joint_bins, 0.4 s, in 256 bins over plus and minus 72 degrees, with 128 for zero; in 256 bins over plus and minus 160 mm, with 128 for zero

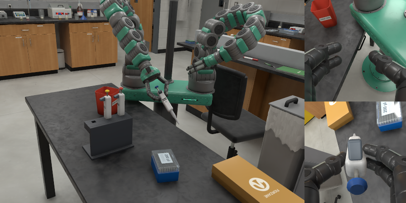R joints -4 2 20 35 17 0 50, 560 -31 241, 53 54 -65, 32 -84 -44, 19, tips 0 -18 144, 12 19 146, -12 19 146. L joints 18 0 28 32 -9 27 -35, 288 120 289, -31 -75 -58, -84 50 -20, 40, tips 0 29 145, 12 -28 147, -12 -28 146. Camera 1640 -32 678, -92 -4 -40, -6 100 5

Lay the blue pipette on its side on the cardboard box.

101 133 131 124 125 121 124 9 128 128 128 128 128 128 128 128 128 128 128 128 128 128 128 128 80 128 128 128 128 128 128 128 128 128
